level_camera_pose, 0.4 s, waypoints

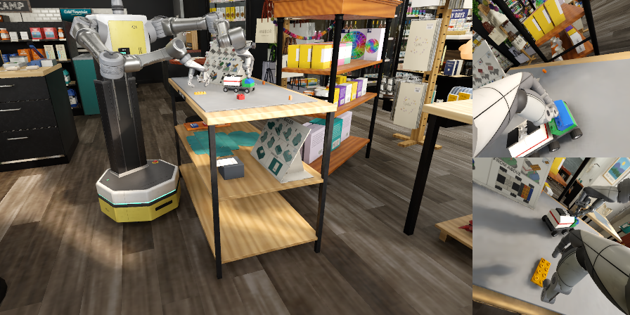R -209 267 1681, 0 100 0, 98 0 20, 33, tips 14 16 125, 16 85 126, 7 47 80, -11 43 72. L 65 220 1714, 1 100 0, -40 1 -92, 0, tips 18 -45 133, 18 -54 135, 7 -49 68, -11 -46 60. Base. Camera 1167, -1 38 92, 100 2 0
R448567670500600500598500520033t500500500i500500500m500500500r500500500 L516555679501600500460501408000t500500500i500500500m500500500r500500500 B500500500

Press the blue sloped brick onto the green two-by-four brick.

Ri499501500m500500499 L515554679500600500460500408000t503470485i507530483m500501500
